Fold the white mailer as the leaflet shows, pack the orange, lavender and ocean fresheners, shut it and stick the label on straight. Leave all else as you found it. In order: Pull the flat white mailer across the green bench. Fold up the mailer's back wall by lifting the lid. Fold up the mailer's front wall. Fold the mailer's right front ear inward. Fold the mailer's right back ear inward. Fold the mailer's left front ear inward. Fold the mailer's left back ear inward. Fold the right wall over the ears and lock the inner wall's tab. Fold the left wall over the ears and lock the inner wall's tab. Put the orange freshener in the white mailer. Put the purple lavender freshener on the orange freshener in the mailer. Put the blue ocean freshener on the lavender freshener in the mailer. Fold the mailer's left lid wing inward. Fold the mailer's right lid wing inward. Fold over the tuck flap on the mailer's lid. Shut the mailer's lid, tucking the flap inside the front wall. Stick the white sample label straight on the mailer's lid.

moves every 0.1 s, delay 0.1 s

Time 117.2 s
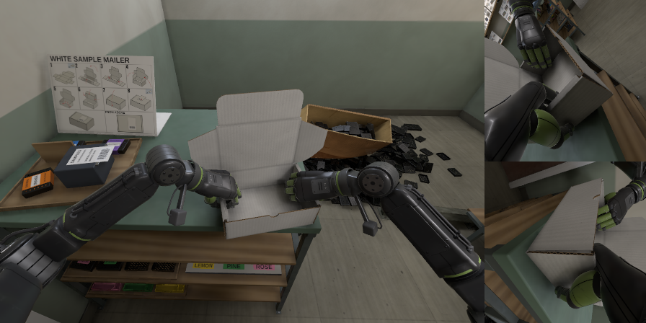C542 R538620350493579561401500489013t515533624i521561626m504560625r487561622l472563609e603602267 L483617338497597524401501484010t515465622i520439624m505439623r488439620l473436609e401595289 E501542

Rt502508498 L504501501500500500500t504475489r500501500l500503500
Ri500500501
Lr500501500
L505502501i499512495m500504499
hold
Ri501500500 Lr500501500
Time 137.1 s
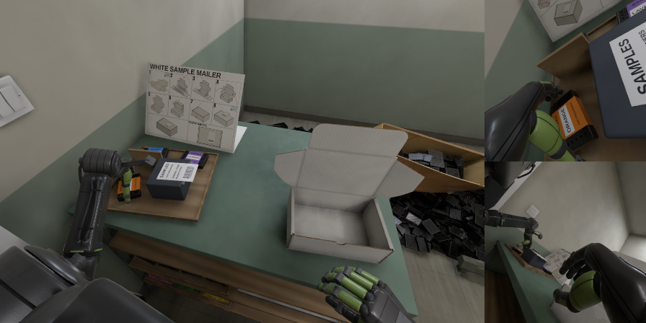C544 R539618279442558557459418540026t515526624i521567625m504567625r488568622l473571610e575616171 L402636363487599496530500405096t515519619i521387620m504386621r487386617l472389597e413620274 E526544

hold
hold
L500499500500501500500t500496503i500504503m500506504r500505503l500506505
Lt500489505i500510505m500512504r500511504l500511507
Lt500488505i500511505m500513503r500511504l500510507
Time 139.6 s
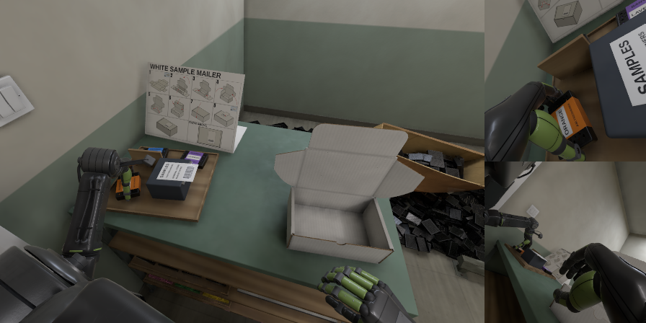C544 R539618279442558557459418540026t515526624i521567625m504567625r488568622l473571610e575616171 L402633364487599496529500404094t515508624i521397625m503400625r487400621l472405607e412620275 E526544

L501445500
L501448499
L501467499
hold
Lt498476503m501511500
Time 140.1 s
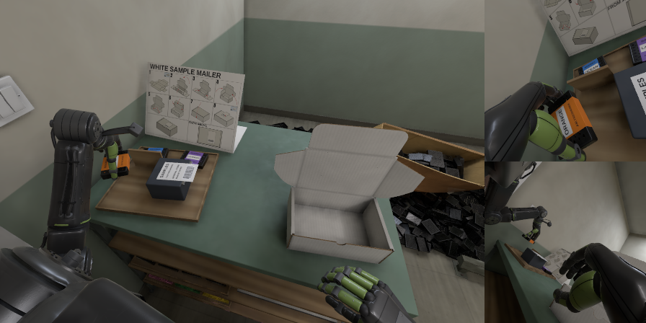C544 R539618279442558557459418540026t515526624i521567625m504567625r488568622l473571610e575616171 L402609363487599496529500404094t515508624i521397625m503400625r487400621l472405607e407612288 E526544

L501499500
L505498499500502500500
L524497496500513500500
L546496493500526500500
L556496491500532500500
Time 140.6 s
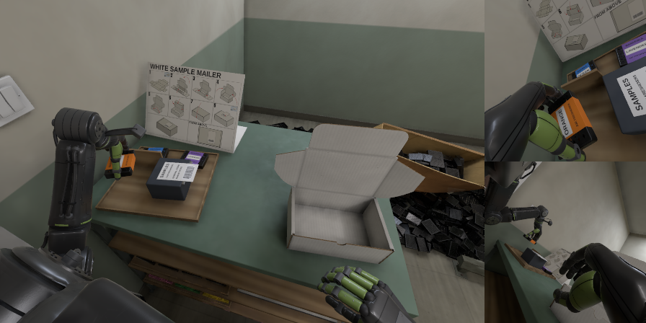C544 R539618279442558557459418540026t515526624i521567625m504567625r488568622l473571610e575616171 L409608362486599498516500401094t515508624i521397625m504400625r487399621l472405607e407612287 E526544

L557496490501533500500e496499498
L556496491500532499500e488492500
L555496490500533499500e484486504
L556496490500533499500e490487509
L556497490499533499500e501492515
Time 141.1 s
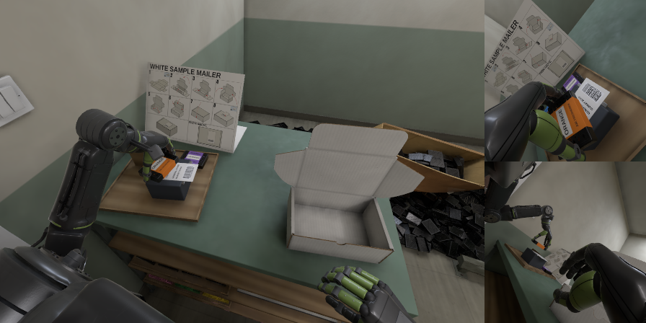C544 R539618279442558557459418540026t515526624i521567625m504567625r488568622l473571610e575616171 L440606358487599507455500411094t515508624i521397625m504400625r487399621l472405607e404610288 E526544

L556495491500533499500e510495520
L557496492500532499500
L556497490500532499500
L555497487500533499500
L554498484500533499500e526500522
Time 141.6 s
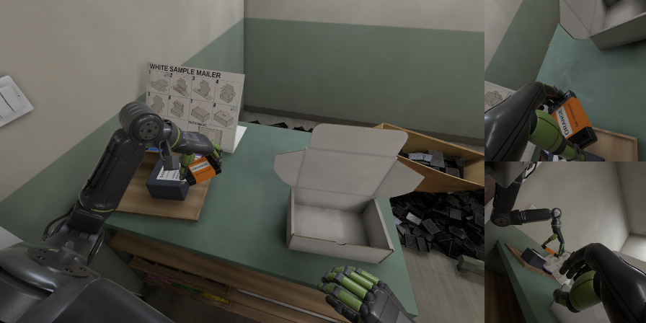C544 R539618279442558557459418540026t515526624i521567625m504567625r488568622l473571610e575616171 L470605352493599513412500453094t515508624i521397625m504400625r487399621l472405607e408606299 E526544

L553500481500532499500e530501521
L552501479499532499500e532501519
L551501477499531499500t498477503i500511503e535501518
L551501477500522499500e537502514
L551501477500512499500e539504509
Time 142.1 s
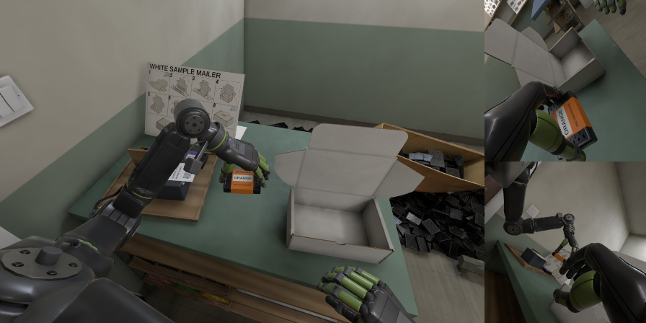C544 R539618279442558557459418540026t515526624i521567625m504567625r488568622l473571610e575616170 L499606341501599514401500511095t515508624i521396625m504400625r487399621l472405607e425606310 E526544

L551501477500505499500e540505505
L551501477
L551501477
L551501477
L551502480t500477504i499511503m501511501
